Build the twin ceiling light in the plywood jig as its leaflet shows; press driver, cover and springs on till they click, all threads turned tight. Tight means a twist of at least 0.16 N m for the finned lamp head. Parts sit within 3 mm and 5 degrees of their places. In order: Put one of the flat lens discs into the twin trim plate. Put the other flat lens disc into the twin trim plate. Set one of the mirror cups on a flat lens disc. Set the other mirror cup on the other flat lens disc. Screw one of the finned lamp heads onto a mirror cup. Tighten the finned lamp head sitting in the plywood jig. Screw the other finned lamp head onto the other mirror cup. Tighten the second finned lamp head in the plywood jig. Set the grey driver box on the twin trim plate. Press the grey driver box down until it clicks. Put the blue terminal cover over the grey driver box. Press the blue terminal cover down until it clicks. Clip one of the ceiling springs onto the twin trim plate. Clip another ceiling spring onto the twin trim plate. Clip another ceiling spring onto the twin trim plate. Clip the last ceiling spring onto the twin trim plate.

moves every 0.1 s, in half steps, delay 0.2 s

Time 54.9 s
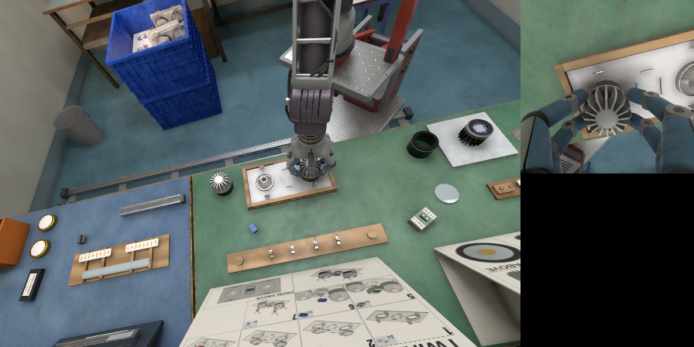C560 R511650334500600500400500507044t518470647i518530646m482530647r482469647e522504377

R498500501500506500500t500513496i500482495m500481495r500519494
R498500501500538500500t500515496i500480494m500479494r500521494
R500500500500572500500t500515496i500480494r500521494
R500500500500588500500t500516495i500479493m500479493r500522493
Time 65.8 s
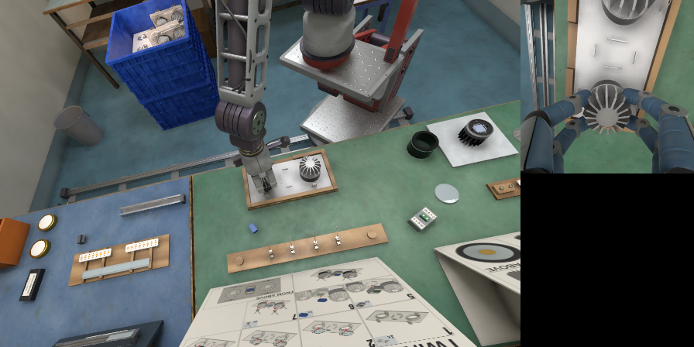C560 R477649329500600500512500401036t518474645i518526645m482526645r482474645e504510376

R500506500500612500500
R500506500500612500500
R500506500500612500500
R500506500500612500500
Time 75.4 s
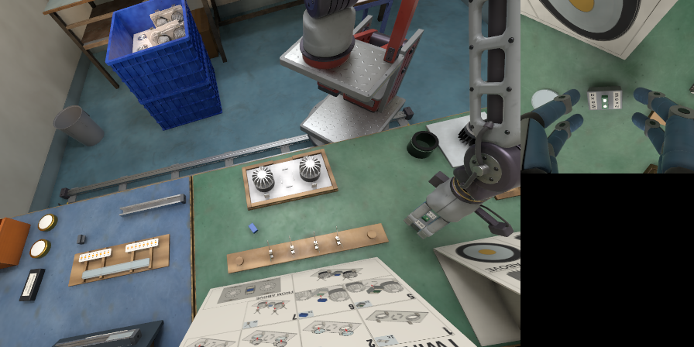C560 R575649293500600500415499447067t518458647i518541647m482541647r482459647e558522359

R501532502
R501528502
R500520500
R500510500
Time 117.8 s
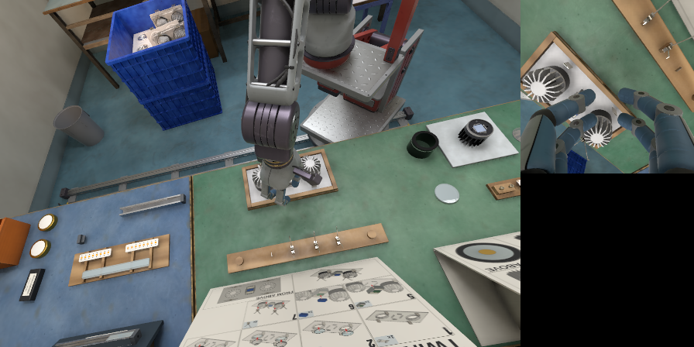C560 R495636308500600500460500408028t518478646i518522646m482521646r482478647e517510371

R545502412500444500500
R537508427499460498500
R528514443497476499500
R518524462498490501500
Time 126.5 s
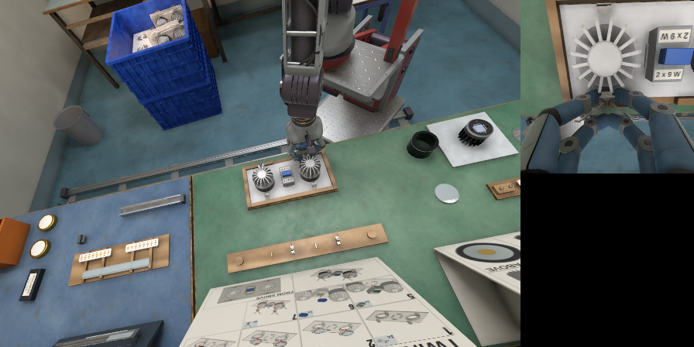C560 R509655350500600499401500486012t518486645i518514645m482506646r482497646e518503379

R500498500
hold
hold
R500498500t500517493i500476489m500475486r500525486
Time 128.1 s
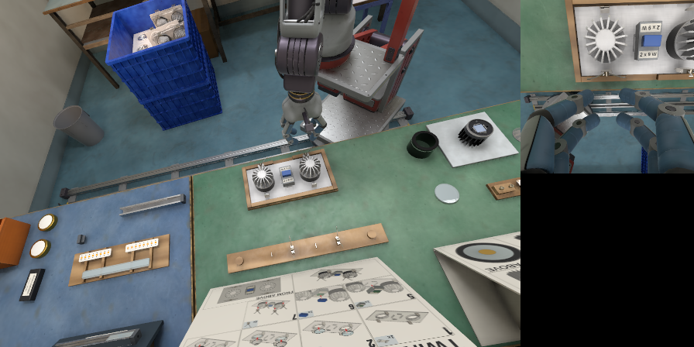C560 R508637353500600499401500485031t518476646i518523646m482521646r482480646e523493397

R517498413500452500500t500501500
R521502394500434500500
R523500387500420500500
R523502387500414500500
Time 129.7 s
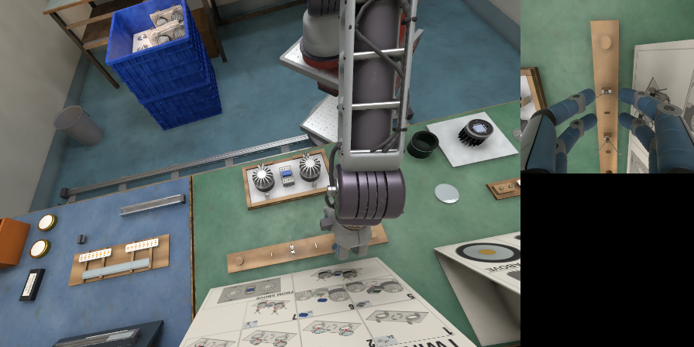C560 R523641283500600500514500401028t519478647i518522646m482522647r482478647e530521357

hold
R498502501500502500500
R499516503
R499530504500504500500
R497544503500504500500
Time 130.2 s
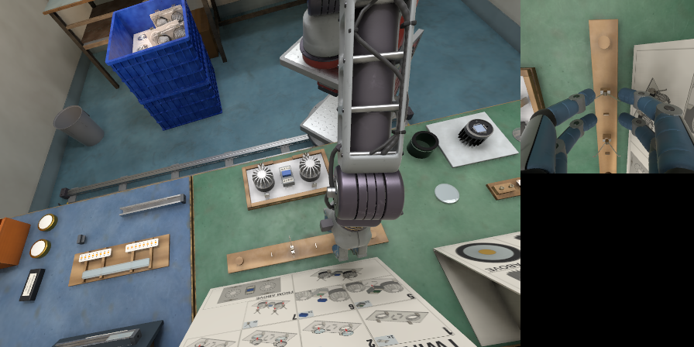C560 R523642283500600500513500401028t519478647i518522646m482522647r482478647e530522356

R492548501500504500500
R482544498
R478532497
R482526498
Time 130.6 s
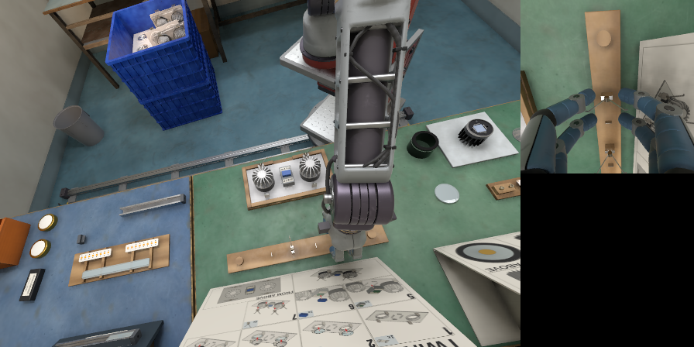C560 R521651283500600500511500401028t519478647i518522646m482522647r482478647e528527352

R491520499
R496512501
hold
R500500500
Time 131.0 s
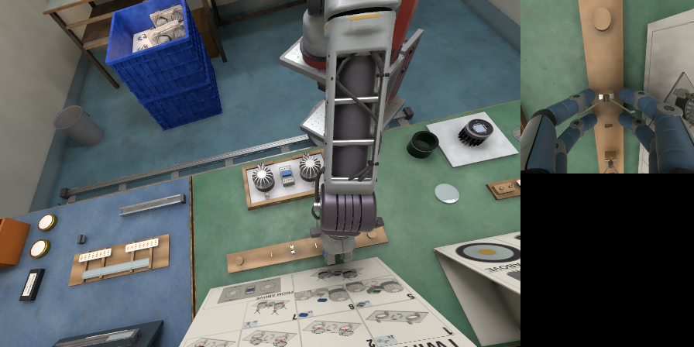C560 R518656283500600500511500401028t519478647i518522646m482522647r482478647e527529351

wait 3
Rt500503500i500497500m500496500r500503500
R501500502t500505500i500496500m500494500r500505500
Ri500496500
Rt500505500i500496500m500494500r500505500
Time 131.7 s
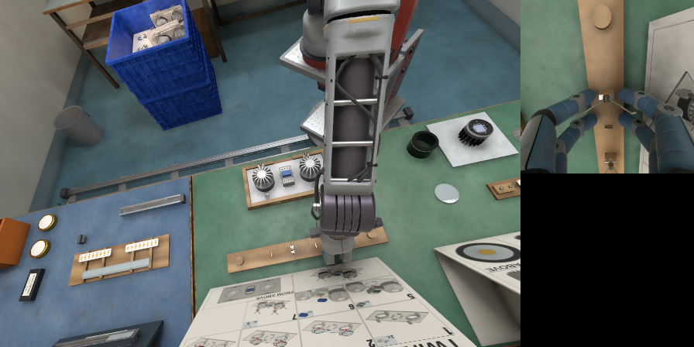C560 R518656283500600500511500401026t519479646i518521646m482521647r482479647e527529351

Rt500505500i500496500m500494500r500505500
Rt500505500i500496500m500494500r500505500
Rt500499500i500501500m500494500r500505500
Rt500499500m500494500r500505500
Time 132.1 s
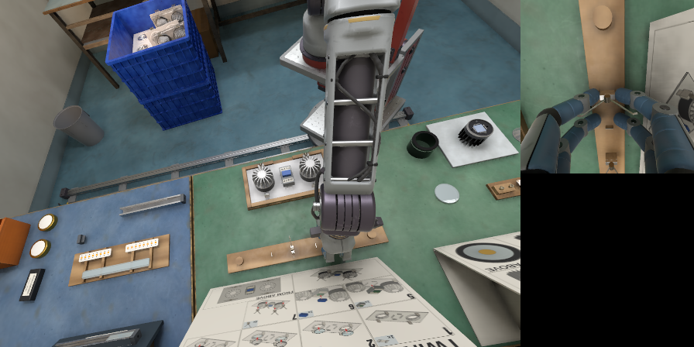C560 R518656283500600500511500401017t519485647i518517647m482514647r482485647e527529351

Rm500494500r500505500
Rm500494500r500505500
Rr500505500
Rt500507497i500491497m500491495r500508496
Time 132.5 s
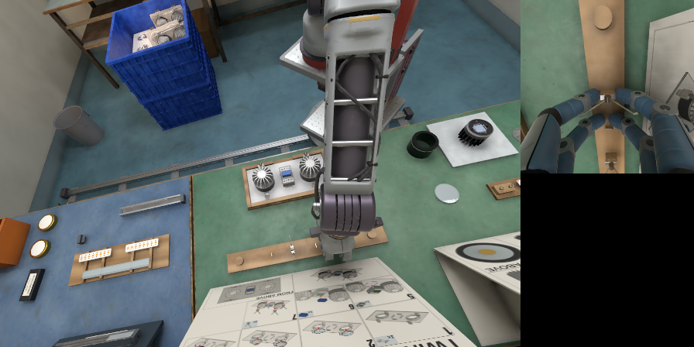C560 R518656283500600500511500401018t519484647i518518647m482507647r482491647e527529351

Rt500520491i500473488m500473484r500526485
Rt500501500i500499500m500496499r500503499
Rt500513495i500481492m500479489r500520490
Rt500525487i500465480m500464475r500535476
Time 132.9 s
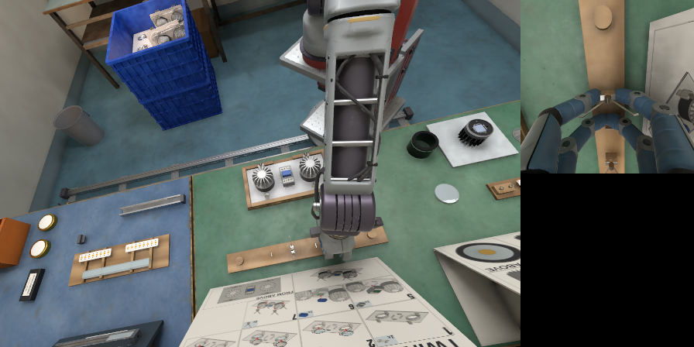C560 R518656283500600500511500401013t519487646i518516646m482504646r482494646e527529351

Rt500532480i500456470m500456462r500544464
hold
R501492502r500544465
R500476506m500457463
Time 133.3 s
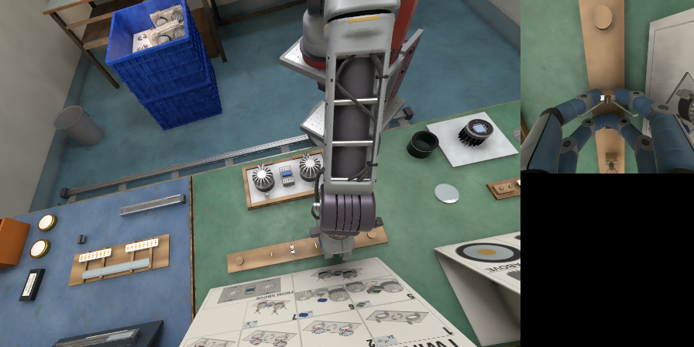C560 R518656283500600500511500401012t519488646i518516646m482503646r482494646e527529351

R496462518500484500500i500456470
R494456536500454500500
R492462550500430500500
R492474554500420500500
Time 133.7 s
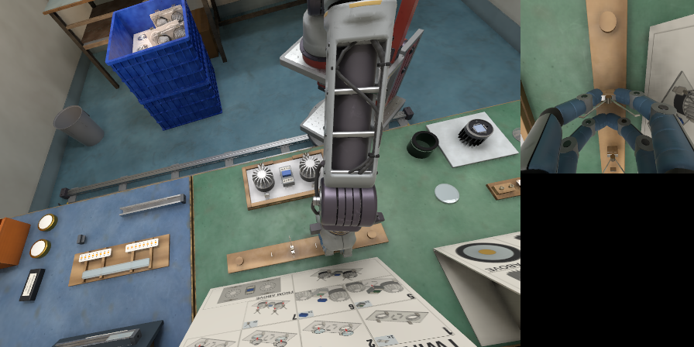C560 R518651286500600500520500402012t519488645i518516646m482503646r482494646e527523356

R492486554502416499500
R494492553502416499500
R493496551502416499500
R491500552502416499500
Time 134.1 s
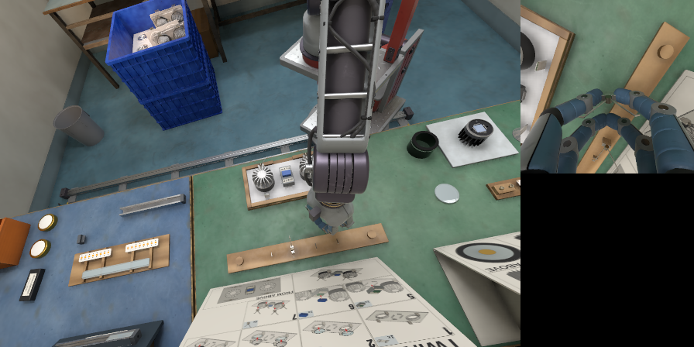C560 R516646297500600500571500430012t519488645i518516646m482503646r482494646e526515363

R492504554500416500500
R491506558500418500500
R493510556502432499500
R493514545502456499500
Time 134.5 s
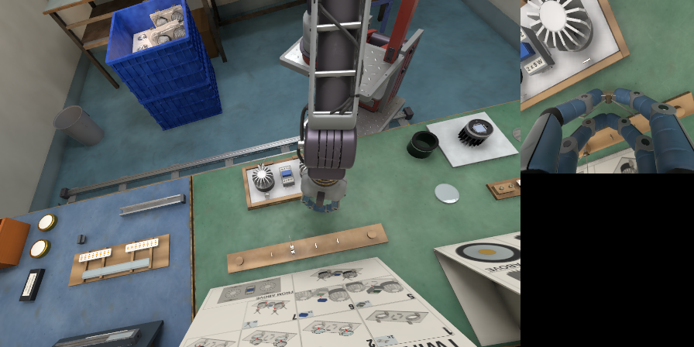C560 R515646309500600500599500485012t519488645i518516646m482503646r482494646e525510368

R496512529500478500500
hold
hold
hold
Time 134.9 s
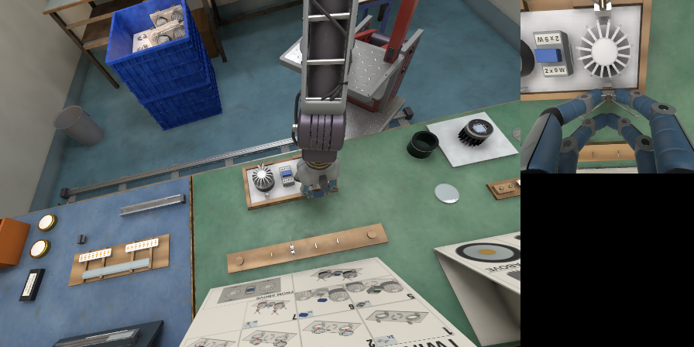C560 R513648317500600500599500513012t519488645i518516646m482503646r482494646e524509370

hold
R499504503
R497506503
R499506503
R500506500
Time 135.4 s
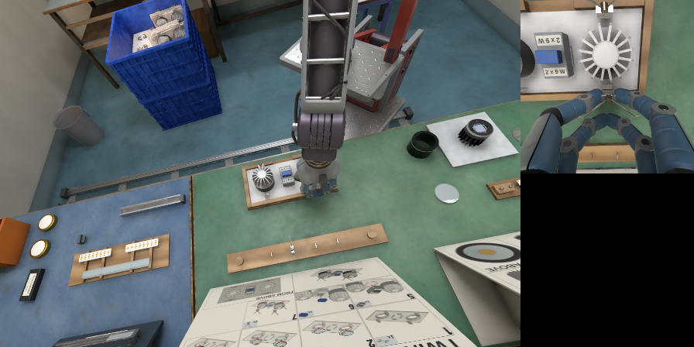C560 R513649318500600500599500513012t519488645i518516646m482503646r482494646e524509370

R500508500
R500508500
hold
R500502500
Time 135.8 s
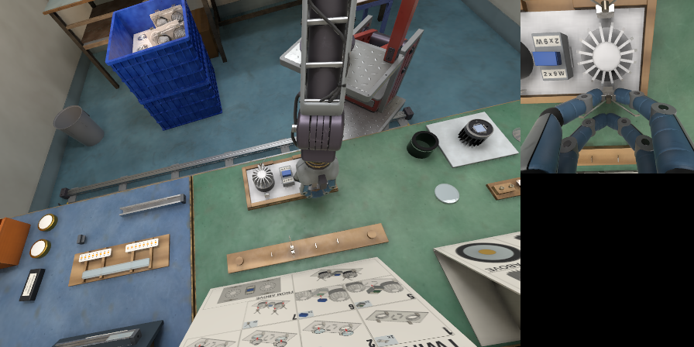C560 R513650318500600500599500513012t519488645i518516646m482503646r482494646e523510369

hold
hold
R500508500
R500514500
R500518500
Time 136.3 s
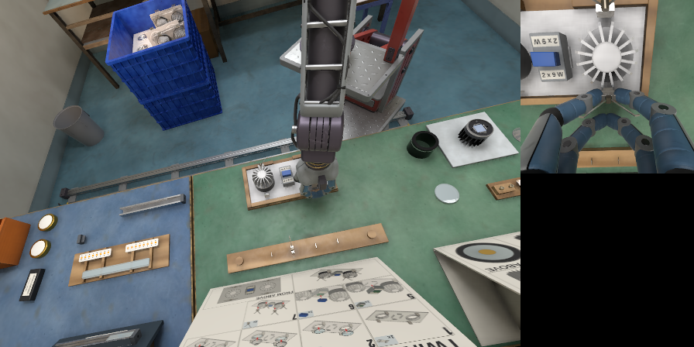C560 R513651318500600500599500513012t519488645i518516646m482503646r482494646e523510368

R500518500
R500518500
R501522502
R501522502
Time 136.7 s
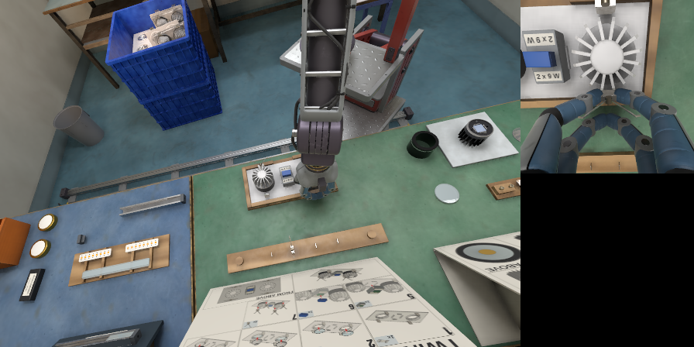C560 R513654318500600500599500513012t519488645i518516645m482503646r482494646e523512367

R501518502
R501506502
R501500502
R501500502
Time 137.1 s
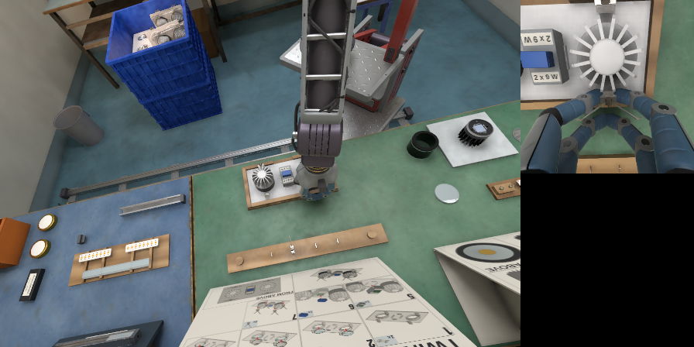C560 R513654318500600501599500513012t519488645i518516645m482503646r482494646e523512366

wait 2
R500500500t500517493i500475489m500475485r500525486
Rt501500500i500499500m500499500r500501500
R500500500t500499500i500500501m500501500r500499500
R500498500i500500499
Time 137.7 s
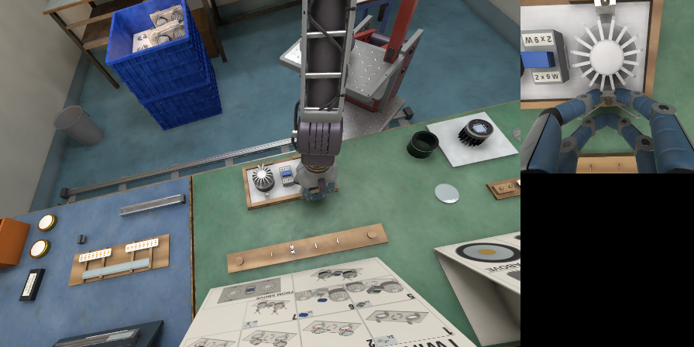C560 R513654318500600500599500513013t519487646i518516646m482504647r482494647e523512367

R501488491t500500499i500500499m500500499r500500499
R502474482t500500499i500500499m500500499r500500499
R504458475t500496499i500504499m500504499r500496499
R503448473t500490500i500508500m500510499r500489500
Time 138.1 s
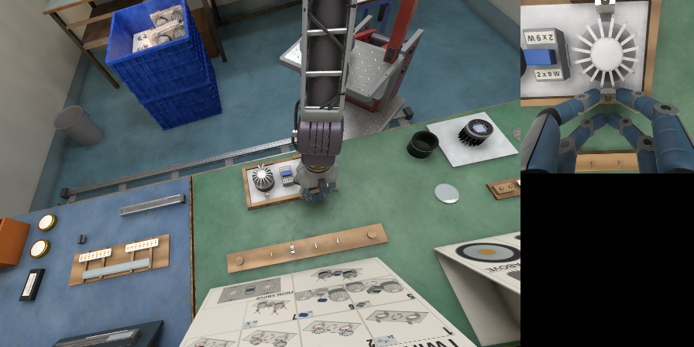C560 R513651316500600500599500513017t519485645i518518646m482506647r482492646e524511368

R498446477t500492501i500507501m500513500r500487500
R493452479500506500500i500504501m500513500
R482466468500528500500t500500502i500500501
R473484455500554500500t500501501
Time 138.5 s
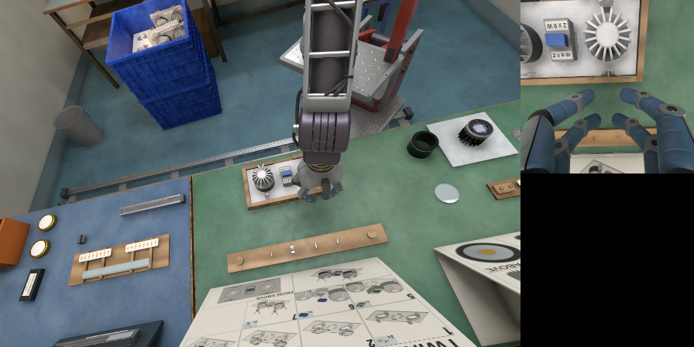C560 R513640311500600500599500512032t519477646i518525646m482517646r482480646e525507372

R470496447500572500500i500498500
R470498447500580500500i500498500
R470500447501582502500i500498500
R471500449501582502500
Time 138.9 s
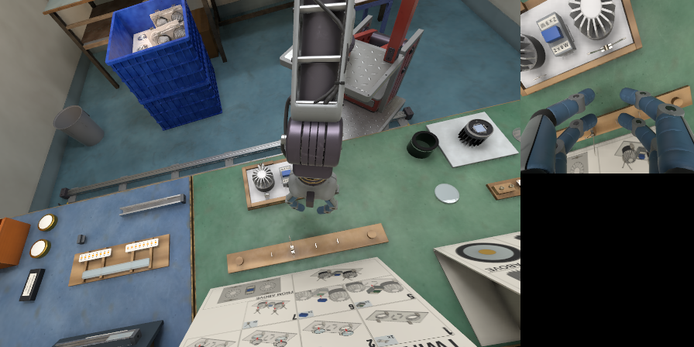C560 R507638301500600500593500464030t519478647i518523646m482522646r482478646e522511368

R473502450498582501500
R472502451498584501500
R470506447500582500500
R469510443500576500500
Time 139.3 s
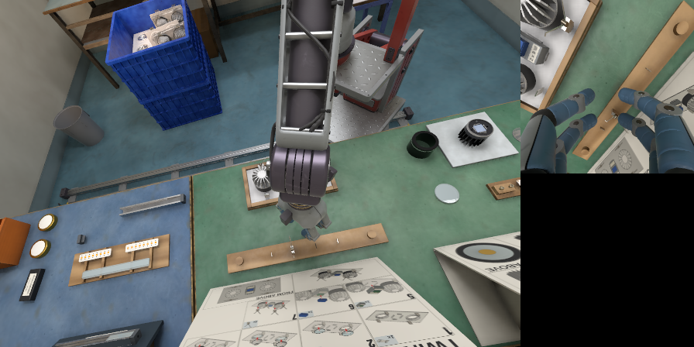C560 R501638290500600500555500416029t519478647i518522646m482522646r482478646e519518362

R472516451498556501500
R478518463498534501500
R489514481
R497506492500504500500
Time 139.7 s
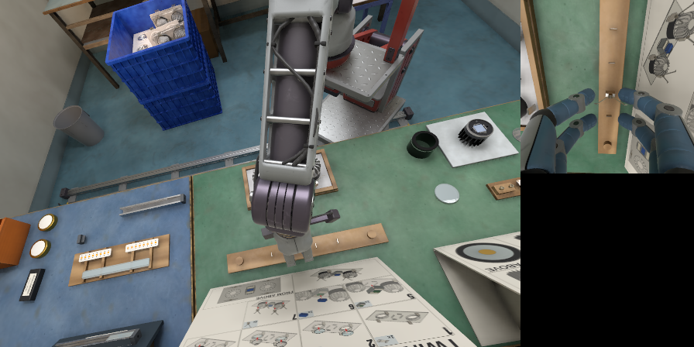C560 R495641280500600500516500401029t519478647i518522646m482522646r482478646e515526355

hold
hold
R499514504
R498530505498502501500
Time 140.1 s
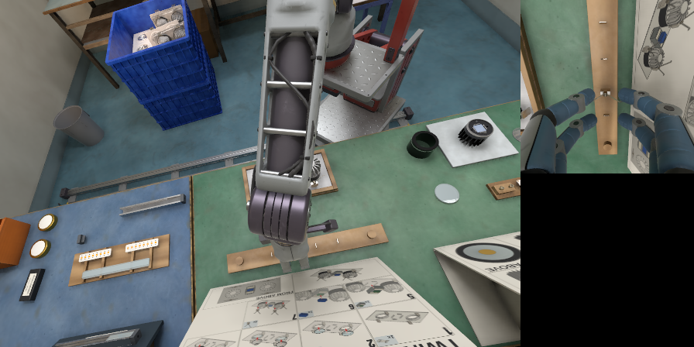C560 R494642279500600500514500401029t519478647i518522646m482522646r482478646e515528354

R495544504
R492546501500502500500
R483544500
R478534497
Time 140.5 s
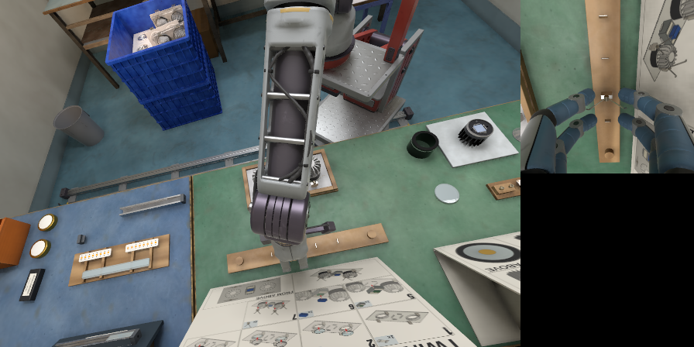C560 R493650279500600500512500401029t519478647i518522646m482522646r482478646e514531352

R482526498
R491520499
hold
R500504500
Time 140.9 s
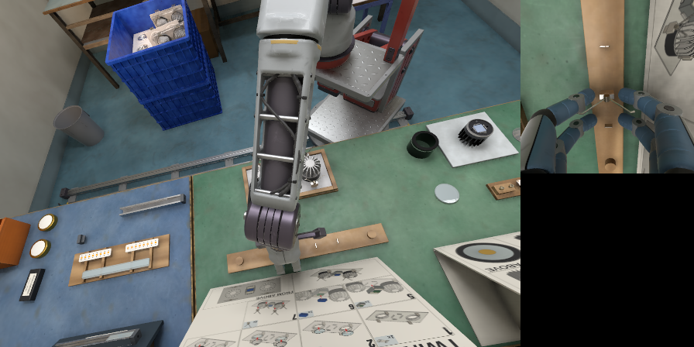C560 R490656279500600500512500401029t519478647i518522646m482522646r482478646e511535350

R500500500
hold
Rt500502500i500499500m500499501r500501501
Rt500505500i500495500m500496501r500504501
Rt500505500m500496500
Rt500505500i500495500m500494500r500506500
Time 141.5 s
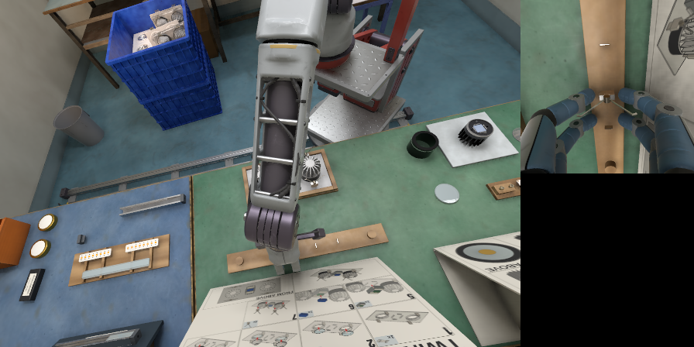C560 R490656279500600500512500401027t519479647i518522646m482522647r482478647e511536350

Rt500505500i500495500m500494500r500506500
Rt500505500i500495500m500495500r500506500
Rt499500500i500499500m500494500r500506500
Rm500494500r500506500
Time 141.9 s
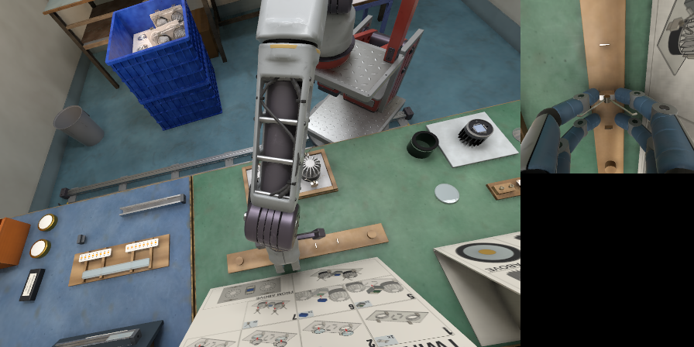C560 R490656279500600500512500401017t519484647i518517647m482515647r482485647e511536350

Rt500500499i500500499r500506499
Rm500494500r500506500
Rm500494500r500505500
Rt500513495i500481492m500483491r500517491
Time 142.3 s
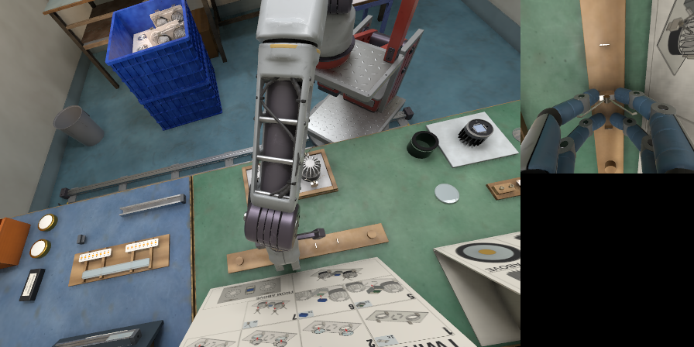C560 R490656279500600500512500401017t518484647i518517647m482509647r482491647e511536350

Rt500525488i500464481m500468478r500532478
Rt500533480i500455469m500459465r500541465
R500498500
R499484504t500533480m500460467r500540467
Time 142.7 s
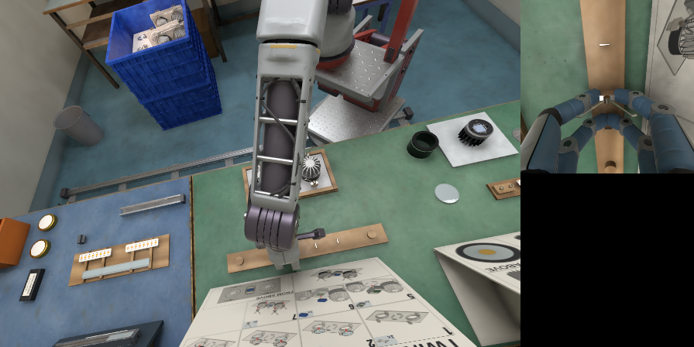C560 R490656279500600500512500401013t519486646i518514646m482505646r482495646e511536350

R496468512500496500500
R491458527500470500500i500456470
R486458543500440500500
R483466553500424500500
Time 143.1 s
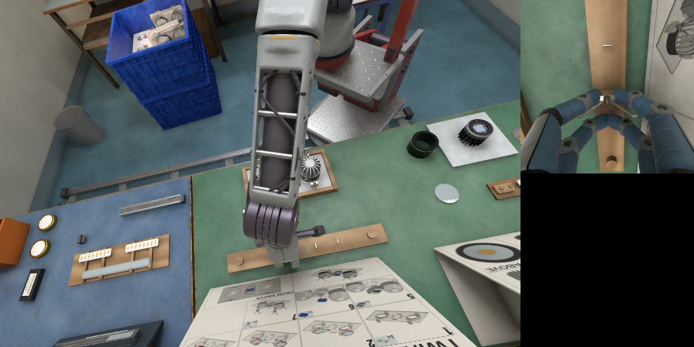C560 R489652281500600500516500401012t519487646i518514645m482505645r482496645e511531353

R484480555500418500500
R486490554502416499500
R485494552502416499500
R483498553502416499500
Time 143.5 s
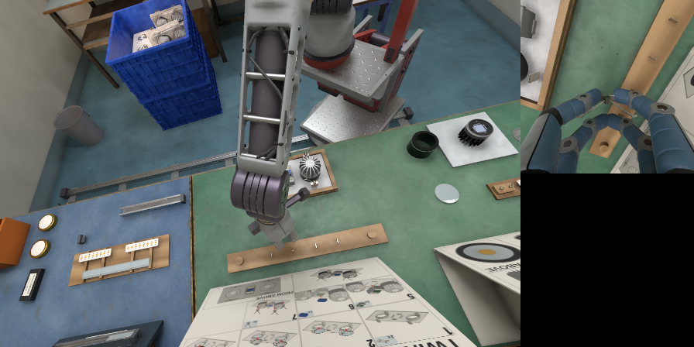C560 R486646292500600499567499425012t519487646i518514645m482505645r482496645e510522360

R485500552500416500500
R484504557500418500500
R482508557500424500500
R484512550502446499500
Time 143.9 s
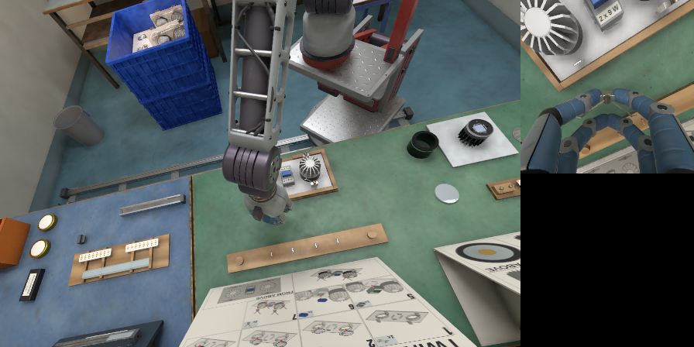C560 R483646303500600500598500478012t519487646i518514645m482505645r482496645e508517366

R488514536503468501500
R494510519501486502500
R498504507500496500500
R500500500
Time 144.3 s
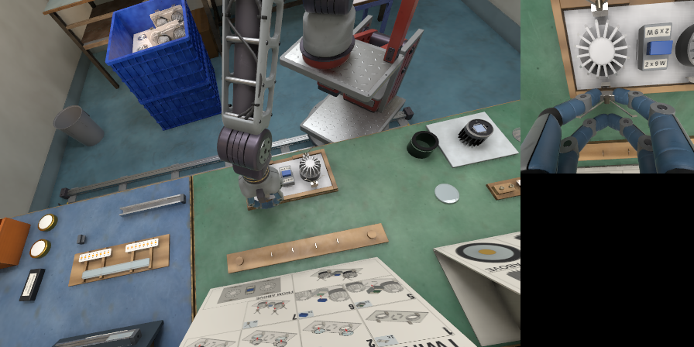C560 R480648313500600500599500513012t519487646i518514645m482505645r482496645e506515369

hold
hold
R500504500
R499508498
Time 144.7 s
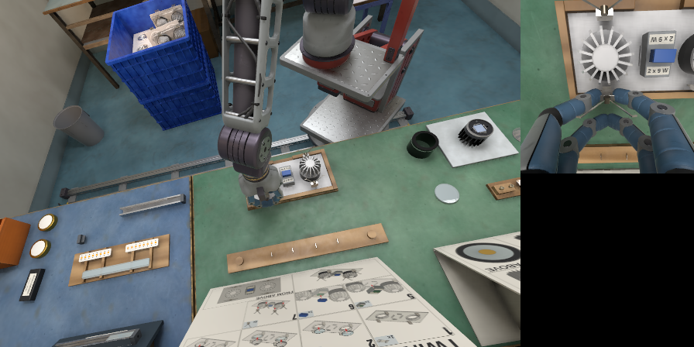C560 R480648313500600500599500514012t519487646i518514645m482505645r482496645e506515369

R499510498
R499510498
R500506500
hold
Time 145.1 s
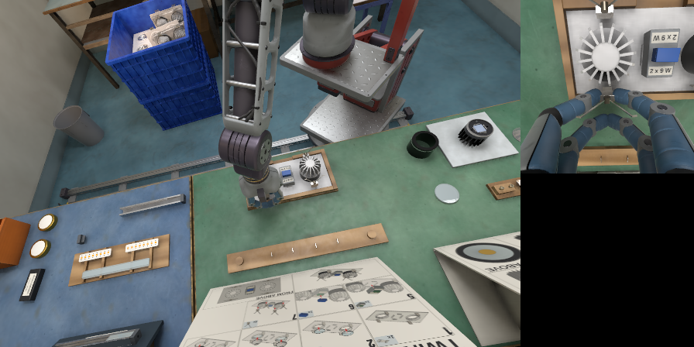C560 R480650313500600500599500514012t519487646i518514645m482505645r482496645e505516368

Ri501456470
Ri501456470
R500502500i501456470
R500508500i501456470
R500516500i501456470
R501518502i501456470
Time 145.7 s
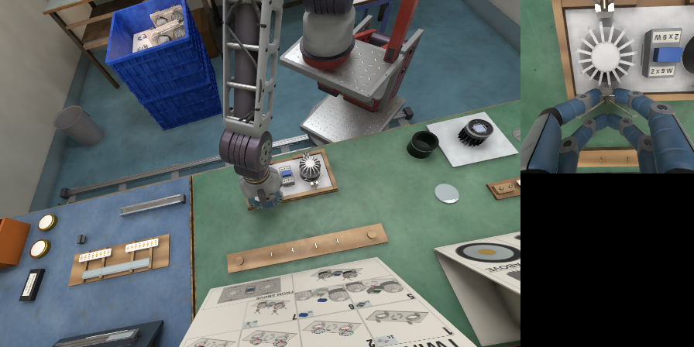C560 R480651313500600500599500514012t519487646i518514645m482505645r482496645e505517367

R500518500i502456470
R500518500i502456470
R500522500i502456471
hold
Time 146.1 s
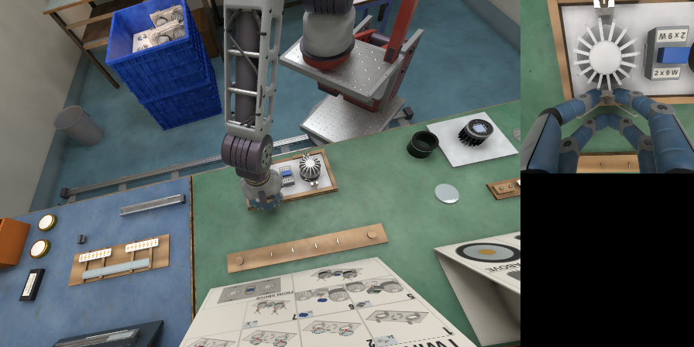C560 R480653313500600500599500514012t519487645i518515645m482505645r482496645e505518366

hold
R501508502
R501500502
R501500502
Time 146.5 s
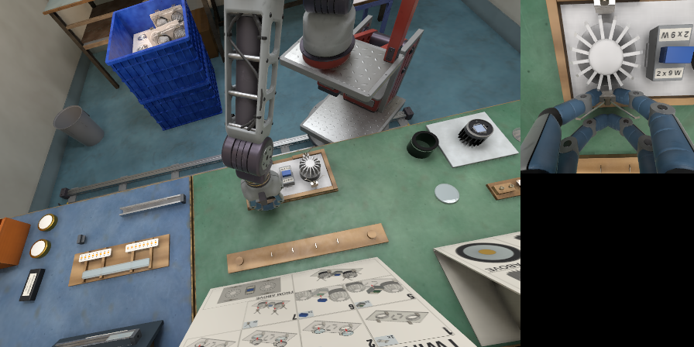C560 R480654313500600501599500514012t519487645i518515645m482505645r482496645e505518366

hold
Ri500456469
hold
Rt500525487i500464479m500468477r500532477
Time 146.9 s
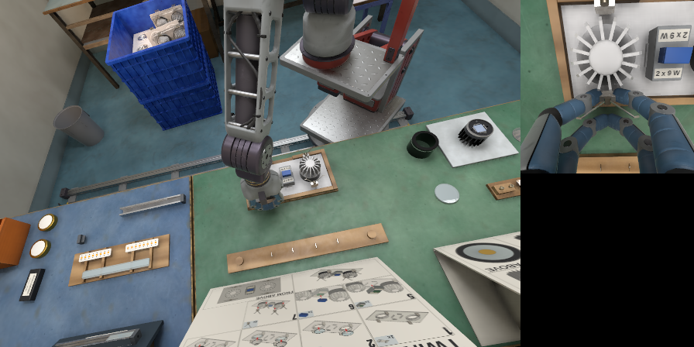C560 R480654313500600500599500514012t519486646i518515646m482505645r482496645e505518366

Rt500509496i500486495m500488494r500512494
R500500500t500499500i500500501m500500501r500500501
Rm500501500r500499500
R499498498i500501500
R501488491t500500499m500500499r500500499
R503474480t500498500i500502499m500502499r500498499
R504456475t500493500i500506499m500508500r500492500
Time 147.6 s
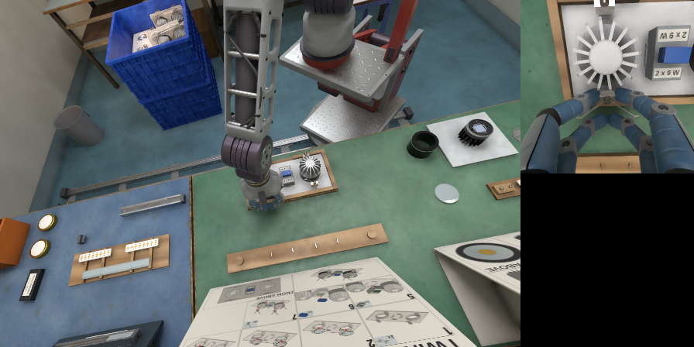C560 R480653312500600500599500514017t519484646i518517647m482508646r482493646e505518366

R504442477t500488501i500510500m500515501r500484501
R503420486t500487501i500512500m500518501r500481501
R500404494t500488501i500512501m500517501r500482501
R499402498t500489500i500512500m500515500r500485500
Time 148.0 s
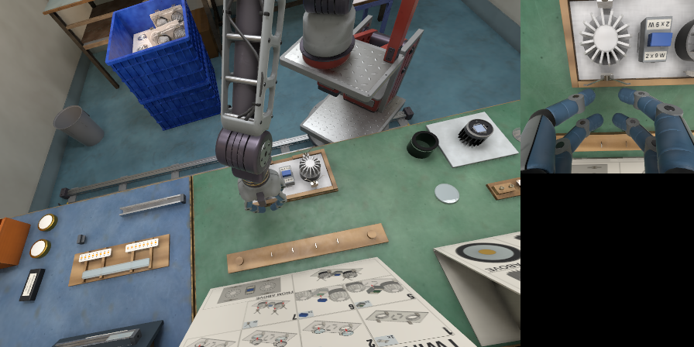C560 R480640308500600500599500514036t519473646i518526646m482520647r482480646e508513370

R499412498t500489500i500512500m500513500r500487500
R500430500t500493500i500507500
R500448500t500498500i500503500
R500472500t500501500i500499500
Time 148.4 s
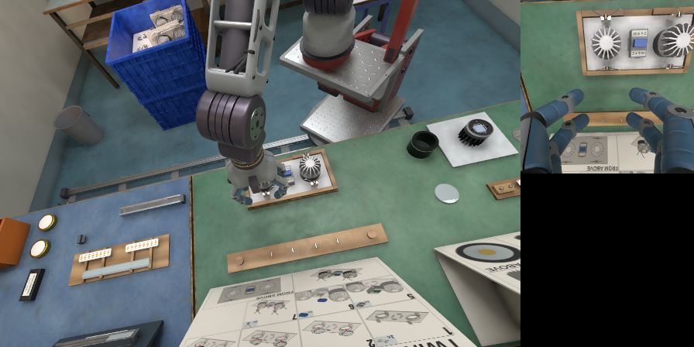C560 R480621308500600500599500514062t519461647i518539647m482536647r482464647e512505378

Rt500502500i500499500
hold
hold
hold
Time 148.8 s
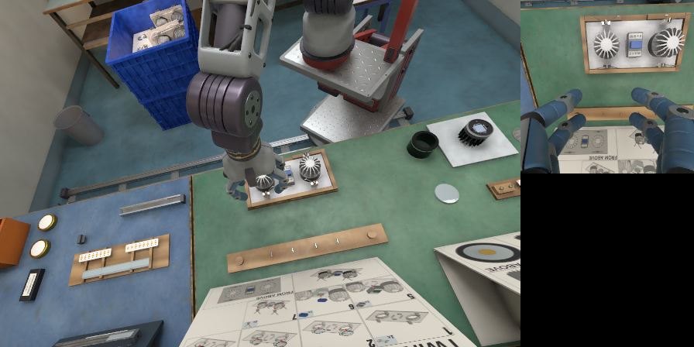C560 R480618308500600500599500514061t519462647i518538647m482538647r482462647e512504380

hold
hold
hold
hold
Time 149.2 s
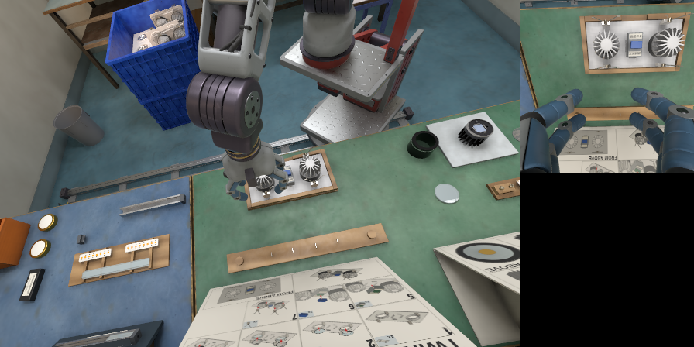C560 R480618308500600500599500514060t519462647i518538647m482538647r482462647e512504380

hold
hold
